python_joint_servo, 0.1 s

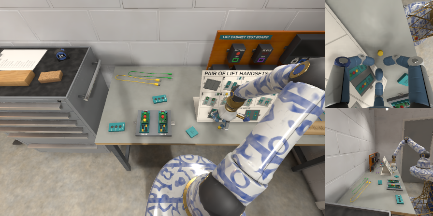R joints 47 44 27 114 -36 30 -114, 440 -172 46, 0 1 -100, -49 87 1, 24, tips 0 -20 132, 18 10 132, -17 10 132. Torso joints 581. Base. Camera 12 151 795, 58 0 -82, 0 -100 0
arm.servo_j([0.813, 0.768, 0.465, 1.993, -0.632, 0.529, -1.988])
arm.gripper.move(0.024)
arm.move_thumb(0.000, -0.020, 0.132)
arm.move_index(0.018, 0.010, 0.132)
arm.move_middle(-0.017, 0.010, 0.132)
torso.move(0.581)
base.move(0.000, 0.000, 0.000)

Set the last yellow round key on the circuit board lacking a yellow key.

arm.servo_j([0.790, 0.808, 0.427, 1.979, -0.663, 0.491, -1.968])
arm.move_index(0.017, 0.010, 0.132)
